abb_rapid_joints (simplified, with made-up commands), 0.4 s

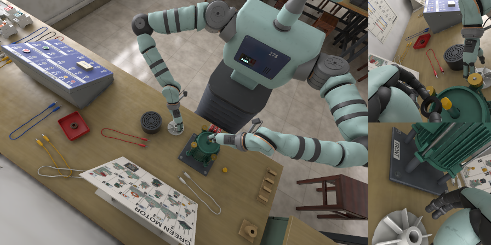R joints 54 68 -90 119 37 -32 50, 364 -176 827, 1 0 -100, 62 78 0, 67, tips 13 0 105, 20 79 106, 5 79 106. L joints 85 55 -82 110 110 -47 21, 421 26 1025, -20 -10 -97, -45 89 1, 12, tips 14 -23 90, 14 -57 91, 5 -38 54. Torso joints 305. Base. Camera 748 -42 1659, -44 -12 -89, -51 84 15
T_ROB_R: MoveAbsJ [53.6,67.8,-89.8,119.2,37.5,-32.4,50.2], v10, fine, tool0;
T_ROB_R: g_MoveTo 66.7;
T_ROB_R: Set_thumb [12.7,-0.4,104.8];
T_ROB_R: Set_index [20.2,78.9,105.5];
T_ROB_R: Set_middle [5.4,79.0,105.8];
T_ROB_L: MoveAbsJ [85.5,54.8,-82.4,109.6,109.6,-46.7,21.5], v10, fine, tool0;
T_ROB_L: g_MoveTo 11.9;
T_ROB_L: Set_thumb [14.1,-22.8,89.7];
T_ROB_L: Set_index [14.3,-57.1,90.7];
T_ROB_L: Set_middle [5.4,-37.5,54.1];
Set_torso [304.7];
Set_base [0.0,0.0,0.0];

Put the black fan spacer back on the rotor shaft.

T_ROB_R: g_MoveTo 66.9;
T_ROB_R: Set_thumb [12.1,-0.8,104.7];
T_ROB_R: Set_index [20.2,78.2,105.4];
T_ROB_R: Set_middle [5.3,78.5,105.8];
T_ROB_L: MoveAbsJ [85.2,50.6,-83.0,107.8,107.2,-45.9,22.5], v80, fine, tool0;
T_ROB_L: g_MoveTo 7.9;
T_ROB_L: Set_thumb [14.2,-25.1,89.0];
T_ROB_L: Set_index [14.3,-54.5,89.7];
T_ROB_L: Set_middle [5.4,-37.6,54.1];
Set_base [0.1,0.0,0.0];
